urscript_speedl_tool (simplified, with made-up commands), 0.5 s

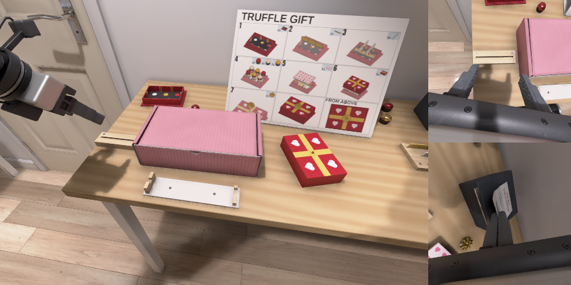R 679 275 421, 23 66 72, 19 -75 63, 0. L -268 249 336, 21 85 49, 92 0 -38, 69. Base. Head 9 45. Camera 1198, 0 70 71, 100 0 0

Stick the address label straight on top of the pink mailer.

right: speedl(in_tool([0.000, 0.071, -0.089, 0.00, 0.00, 0.00]), a=5)
right: rq_move(255)
left: speedl(in_tool([0.000, 0.000, 0.000, 0.00, 0.00, 0.00]), a=5)
left: rq_move(94)
set_base([0.000, 0.000, 0.000])
set_head([0.00, 0.00])
